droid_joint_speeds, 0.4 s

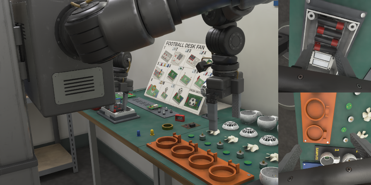R joints 110 36 -114 132 -71 5 -109, 409 -241 151, 0 0 -100, 93 37 0, 110. L joints 93 60 -118 123 -71 -5 65, 357 386 35, -13 -1 -99, 99 7 -14, 49. Torso joints 725. Base. Camera -164 -937 469, 41 87 -25, 90 -44 -6

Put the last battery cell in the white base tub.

[0.00, 0.00, 0.00, -0.01, 0.00, 0.00, -0.01, 0.00, -0.08, 0.10, 0.00, 0.20, 0.10, -0.42, 0.07, 0.63, 0.000, 0.000, 0.000, 0.000]
